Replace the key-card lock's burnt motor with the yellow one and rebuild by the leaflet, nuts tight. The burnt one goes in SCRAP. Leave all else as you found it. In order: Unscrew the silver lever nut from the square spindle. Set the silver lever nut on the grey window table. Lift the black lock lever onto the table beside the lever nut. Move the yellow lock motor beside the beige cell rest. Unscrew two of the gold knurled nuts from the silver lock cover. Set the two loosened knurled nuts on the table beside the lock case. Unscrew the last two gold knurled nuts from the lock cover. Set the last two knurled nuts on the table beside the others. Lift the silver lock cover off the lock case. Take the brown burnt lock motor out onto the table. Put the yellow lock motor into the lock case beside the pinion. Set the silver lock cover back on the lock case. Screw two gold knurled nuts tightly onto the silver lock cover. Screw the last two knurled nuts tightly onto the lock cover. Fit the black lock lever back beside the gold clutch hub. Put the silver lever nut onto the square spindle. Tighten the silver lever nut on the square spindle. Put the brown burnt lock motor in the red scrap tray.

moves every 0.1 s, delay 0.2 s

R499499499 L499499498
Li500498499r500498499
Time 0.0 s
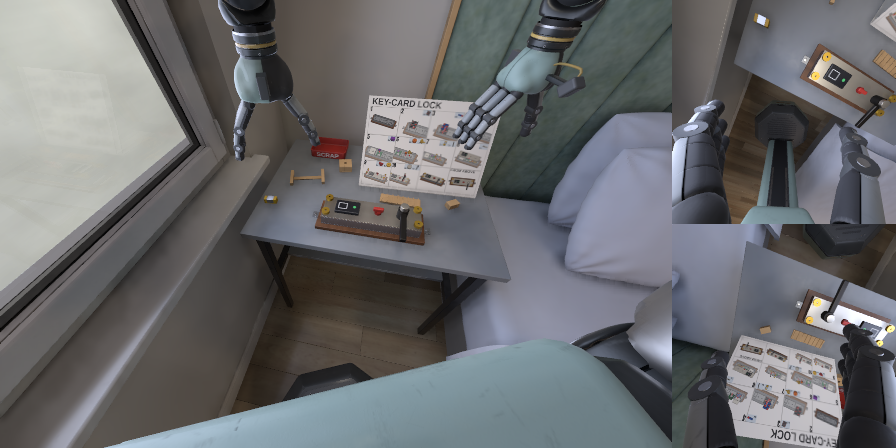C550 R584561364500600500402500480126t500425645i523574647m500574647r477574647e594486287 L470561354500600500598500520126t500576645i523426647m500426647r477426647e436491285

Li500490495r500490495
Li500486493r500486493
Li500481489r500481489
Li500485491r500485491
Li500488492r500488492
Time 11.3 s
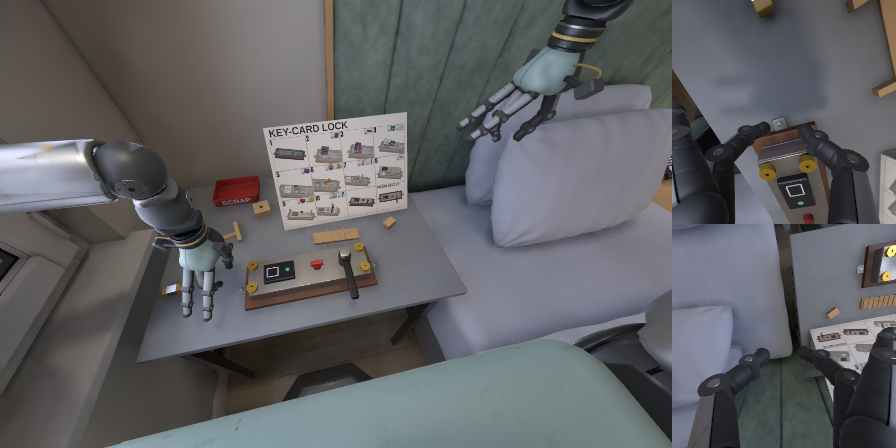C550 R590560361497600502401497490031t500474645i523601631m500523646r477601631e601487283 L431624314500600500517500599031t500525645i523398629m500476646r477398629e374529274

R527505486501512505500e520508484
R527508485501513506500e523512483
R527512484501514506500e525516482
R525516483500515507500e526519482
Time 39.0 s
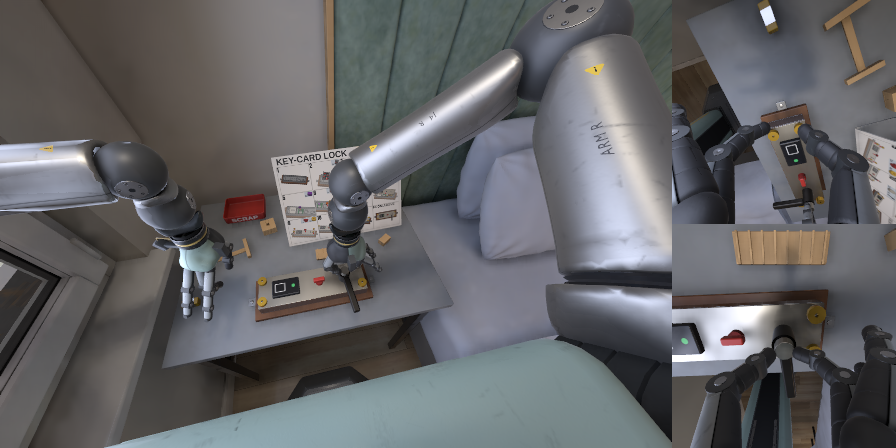C550 R505637324500600500594500534018t500482645i523590638m500518645r477590638e562518327 L432624314500600500517500599031t500525645i523398629m500476646r477398629e374529275

R500501499500440500500
R501501499499441500500
R500501499499445500500
R500501499500465500500
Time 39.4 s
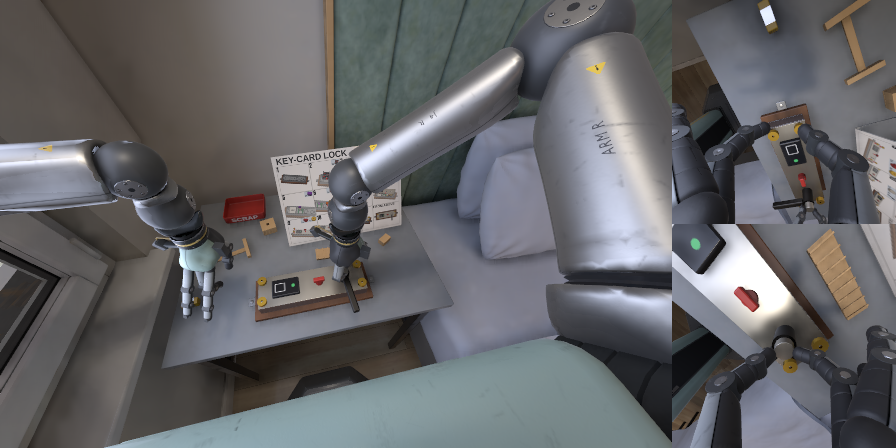C550 R505637324500600500533500594019t500481645i523593637m500518645r477592637e562517326 L431624314500600500517500599031t500525645i523398629m500476646r477398629e374529274

R500501499500487500500
hold
hold
Rt500504499m500495499
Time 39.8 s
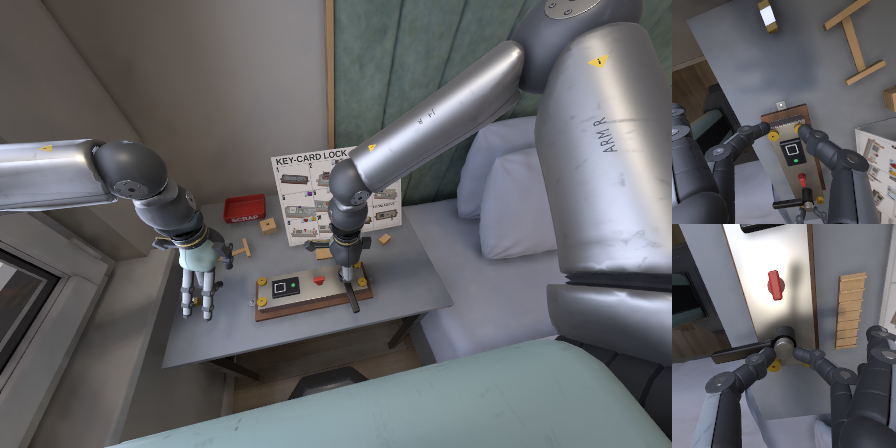C550 R505637324500600500491500600019t500481645i523593637m500518645r477593637e561515325 L431624314500600500517500599031t500525645i523398629m500476646r477398629e374529274

Rt500501500m500498500
Rt500499500m500501500
hold
Rt500499500
Rt500499500m500501500
Rt500497500m500503500
Rt500496500m500503500
hold
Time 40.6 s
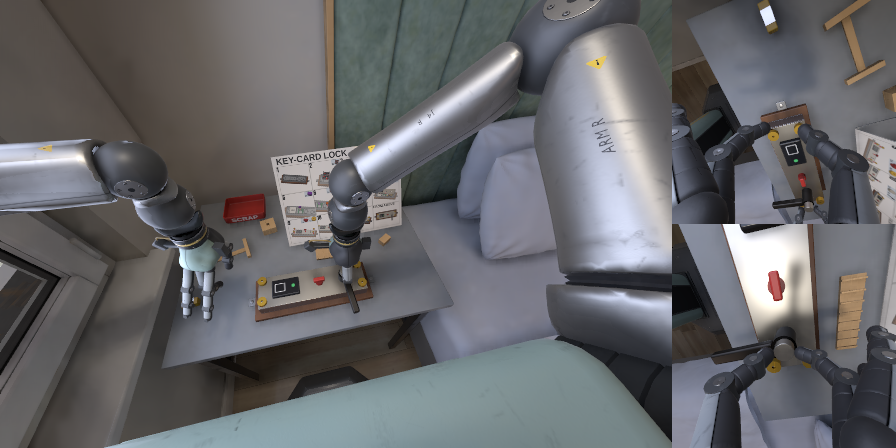C550 R505637324500600500491500600023t500479645i523593637m500520646r477593637e560515326 L432624314500600500517500599031t500525645i523398629m500476646r477398629e374529274

Rt500497499i500504497r500504497
R501500499500504500500t500498500i500507495m500501501r500507495
R501500499500525500500i500508494r500508494
R500499499501547501500
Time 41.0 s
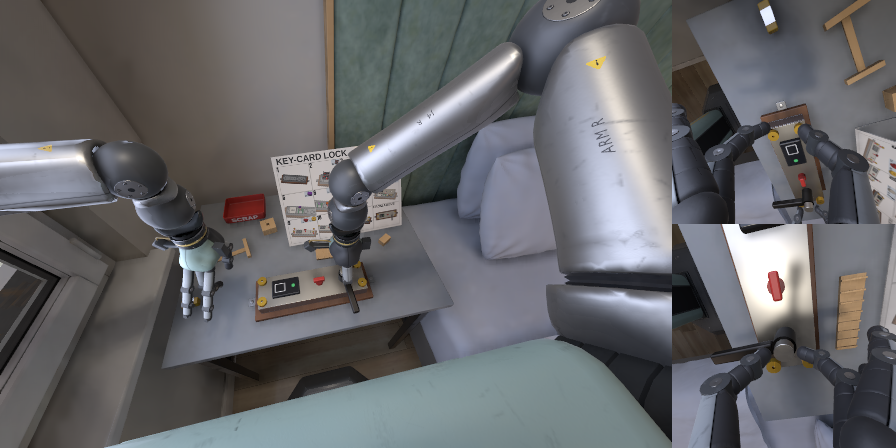C550 R505637324500600500492500600030t500475645i523595636m500523646r477594636e560515326 L432624314500600500517500599031t500525645i523398629m500476646r477398629e374529274

R500499499501557501500i500503497r500503497
R501500499500559500500r500502498
R501500499500560500500i500502498e505511504
R501499499500560500500i500502498
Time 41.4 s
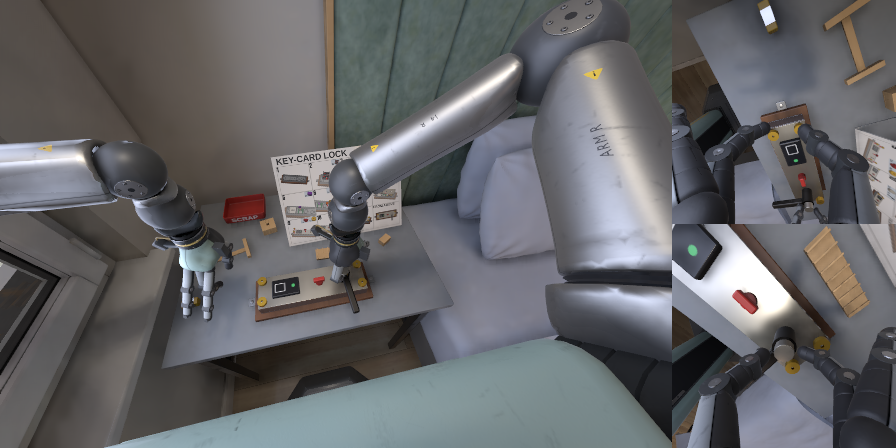C550 R505637324500600500557500582031t500475645i523601631m500523647r477601630e563519327 L431624314500600500517500599031t500525645i523398629m500476646r477398629e374529274

R501499499501559500500
R501500499501560500500i500504496e504510503
R500500499500560500500i500504496
R500499499500560501500i500503497m500501500
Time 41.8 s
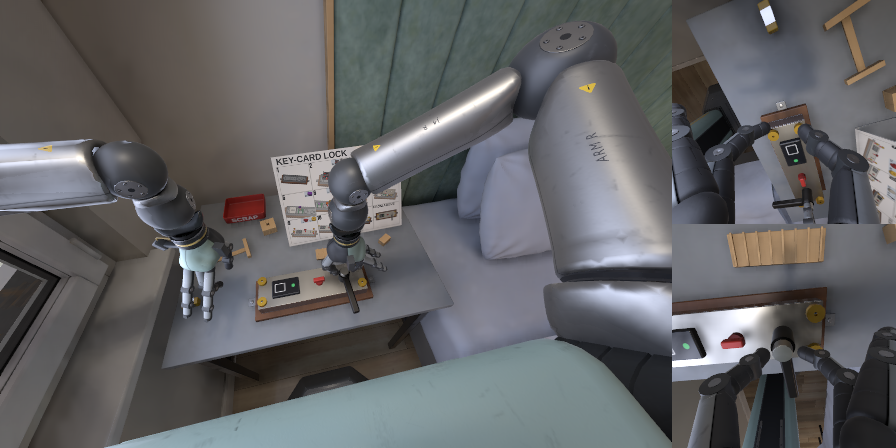C550 R505637324500600500600500507031t500475645i523599632m500523647r477602630e566524329 L431624314500600500517500599031t500525645i523398629m500476646r477398629e374529274

R501499499501559500500e503508502
R501500499501559500500
R500500499500559500500i500503498
R501499499500560500500e503509502
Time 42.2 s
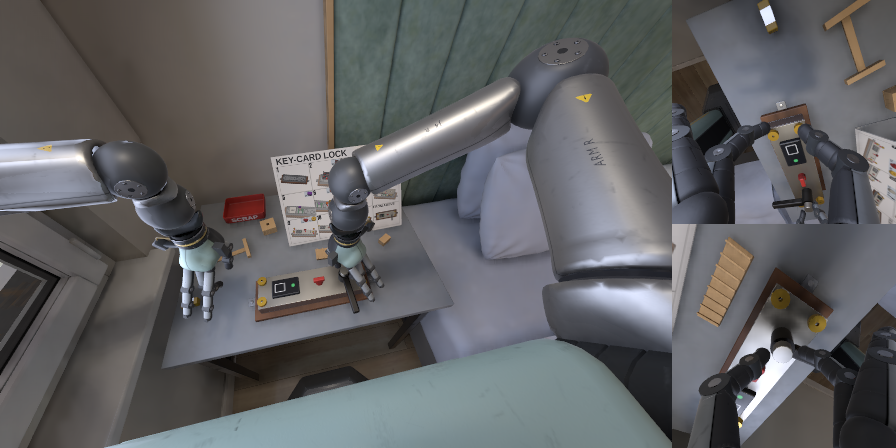C550 R505637324500600500567500426032t500475645i523599632m500524647r477602629e568528329 L431624314500600500517500599031t500525645i523398629m500476646r477398629e374528274

R501499499501559500500i500503497
R501499499501559500500
R500500499500559501500e502510501
R500500500500559501500
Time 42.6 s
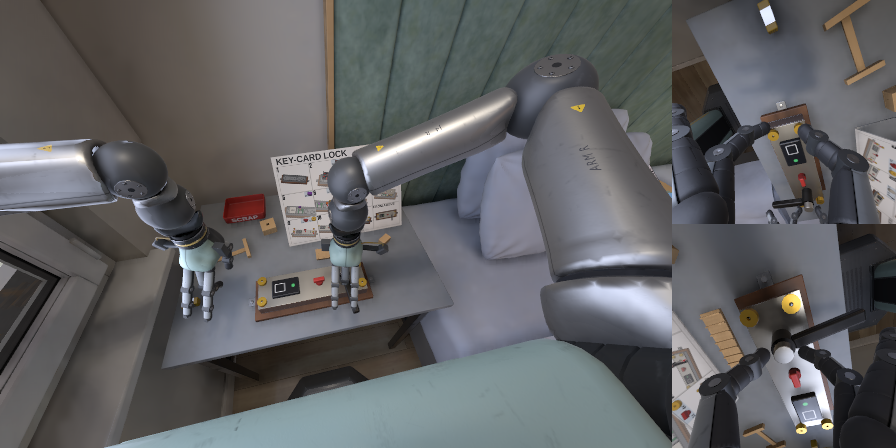C550 R505637324500600500484500401032t500475645i523601630m500524647r477602629e569532330 L431624314500600500517500599031t500525645i523398629m500476646r477398629e374529274

R501499499500560500500
R501499499500559500500e498501500
R500500500501559500500e497494500
R500499499501560500500
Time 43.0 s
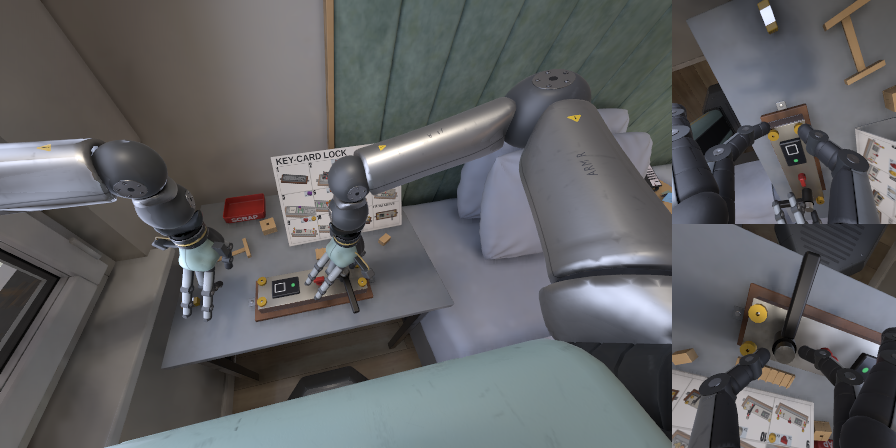C550 R505637324500600500413500451032t500475645i523602629m500524647r477602629e571536331 L431623314500600500517500599031t500525645i523398629m500476646r477398629e374528274

R501499499500559500500e502506501
R501500499500559501500e499497499
R501500499501559500500e499495500
R500499499501556500500
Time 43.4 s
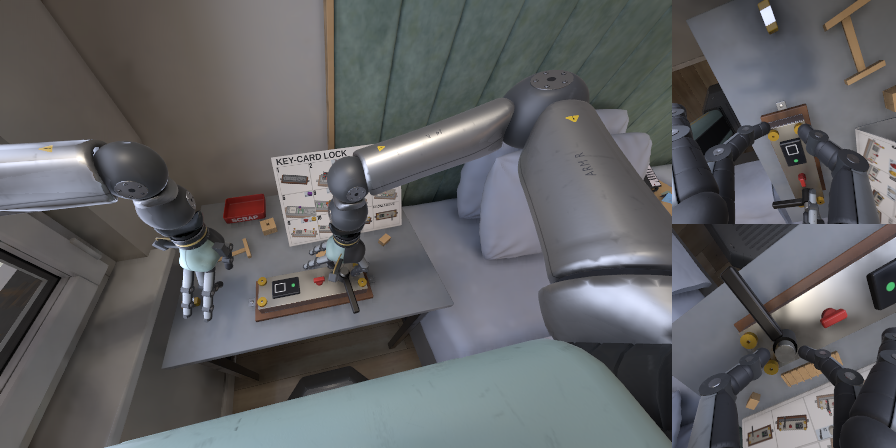C550 R505637324500600500407500537032t500475645i523602629m500524647r477602629e571536331 L431624314500600500517500599031t500525645i523398629m500476646r477398629e374529274

R500499499500535500500
R501499499500512501500
R501499499
R501500499500500500500
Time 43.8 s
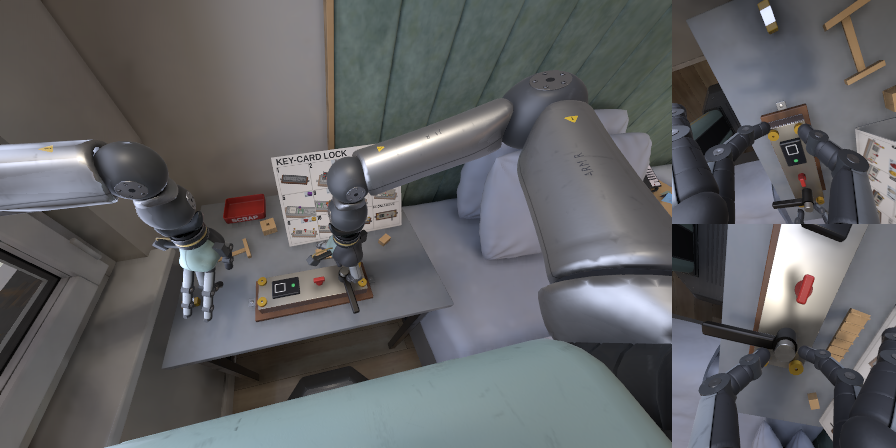C550 R505637324500600500448500586032t500475645i523602629m500524647r477602629e571536331 L432624314500600500517500599031t500525645i523398629m500476646r477398629e374529274

R500500499t500502500m500498500
Rt500505500m500495500
R500500500t500505500
R500500500t500505500m500495500
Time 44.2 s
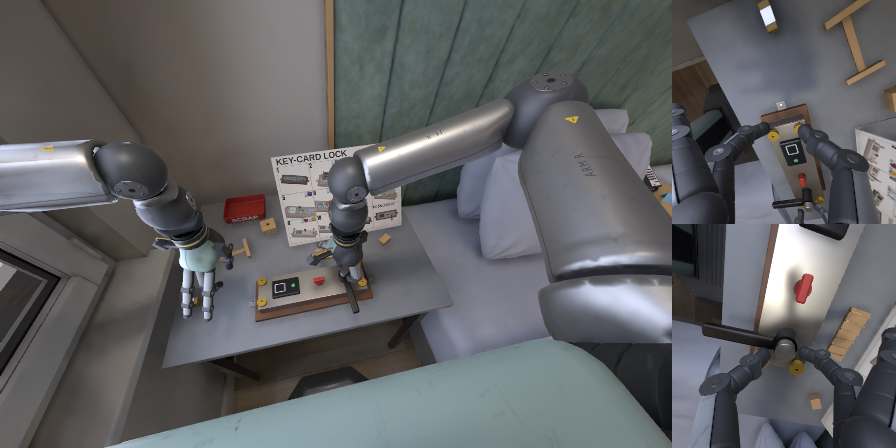C550 R505637324500600500449500586031t500475645i523602629m500523647r477602629e571537331 L431624314500600500517500599031t500525645i523398629m500476646r477398629e374529274

Rt500502499m500497499
Rt500507497i500497503m500490496r500497502
R500499499500496500500t500512496i500494505m500482493r500494505
R500499499500475500500t500515494i500494505m500479491r500494505e496493499
R501499499500453500500t500514495i500494505r500494505
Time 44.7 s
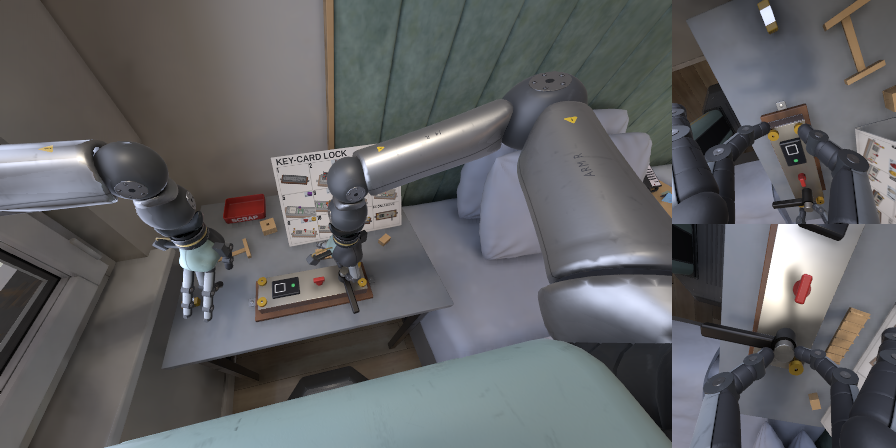C550 R505638324500600500448500586021t500480645i523602630m500519646r477601630e571537331 L431624314500600500517500599031t500525645i523398629m500476646r477398629e374529274

R501499499500443500500i500494505r500494505
R500499499500441500500i500493505m500479492r500493504e497492499
R500499499500440500500i500494504r500493504
R500499499500440500500r500493504e495489498
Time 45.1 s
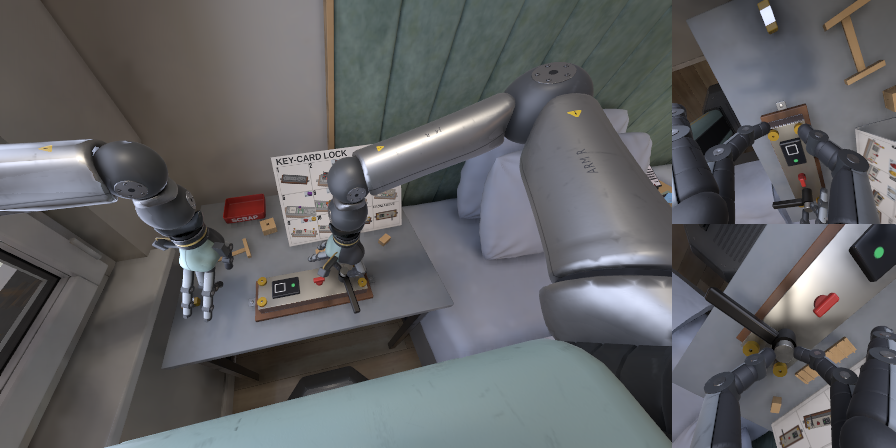C550 R505637324500600500410500543019t500481644i523595636m500518646r477594636e570534331 L432624314500600500517500599031t500525645i523398629m500476646r477398629e374529274

R500499499500440500500i500495503r500493504
R501499499500441500500i500495503r500493504
R501499499500440499500m500479491r500493504e494490498
R501499499500440499500i500497502
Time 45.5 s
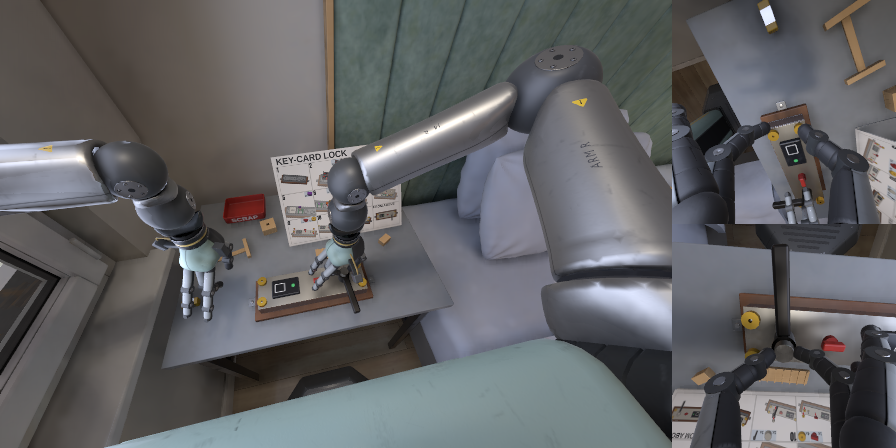C550 R505637324500600500410500456019t500481644i523588640m500518646r477585641e568529330 L431624314500600500517500599031t500525645i523398629m500476646r477398629e374529274

R500499499499441500500e494489497
R500499499499441500500
R501499499500440500500
R501499499500440500500i500501499r500499500e494491497
